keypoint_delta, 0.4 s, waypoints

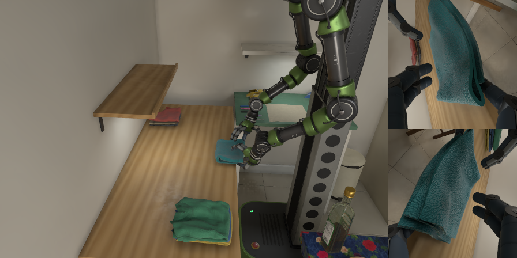R 223 852 1302, -60 50 -62, -35 -87 -36, 63, tips 0 -41 146, 12 39 146, -12 39 146. L 212 853 1174, -46 50 73, 26 87 -42, 63, tips 0 41 146, 12 -39 147, -12 -39 147. Base. Camera 891, 0 51 86, 100 1 0

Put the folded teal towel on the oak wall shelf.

R502503503496487495506513505t500508500i500492500m500492500 L501503498496487507504513494t500492500i500508500m500508500 B500501500
